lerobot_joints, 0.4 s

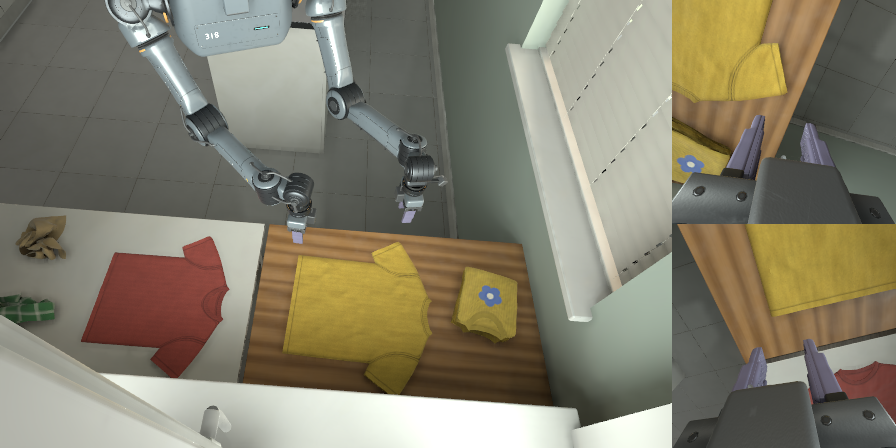R joints 29 -16 -18 64 -37 -98 -3, 521 35 986, 0 0 -100, 89 -46 0, 44. L joints 25 3 22 75 -35 -102 -91, 549 364 988, 0 0 -100, -97 24 0, 43. Torso joints 612. Base. Camera 1171 -134 2093, -49 21 -84, 32 94 5
{"right_j1.pos": 28.6, "right_j2.pos": -15.8, "right_j3.pos": -18.1, "right_j4.pos": 64.3, "right_j5.pos": -36.6, "right_j6.pos": -98.0, "right_j7.pos": -2.8, "right_grip.pos": 47, "left_j1.pos": 25.4, "left_j2.pos": 2.8, "left_j3.pos": 22.3, "left_j4.pos": 75.4, "left_j5.pos": -34.8, "left_j6.pos": -102.3, "left_j7.pos": -91.0, "left_grip.pos": 46, "t1.pos": 611.6, "forward.pos": 0.0, "left.pos": 0.0, "turn_left.pos": 0.0}

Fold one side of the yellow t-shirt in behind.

{"right_j1.pos": 28.5, "right_j2.pos": -16.1, "right_j3.pos": -17.7, "right_j4.pos": 65.0, "right_j5.pos": -36.4, "right_j6.pos": -98.9, "right_j7.pos": -3.2, "right_grip.pos": 47, "left_j1.pos": 25.6, "left_j2.pos": 2.5, "left_j3.pos": 22.6, "left_j4.pos": 76.1, "left_j5.pos": -34.7, "left_j6.pos": -103.1, "left_j7.pos": -91.4, "left_grip.pos": 46, "t1.pos": 569.6, "forward.pos": 0.0, "left.pos": -0.1, "turn_left.pos": 0.0}
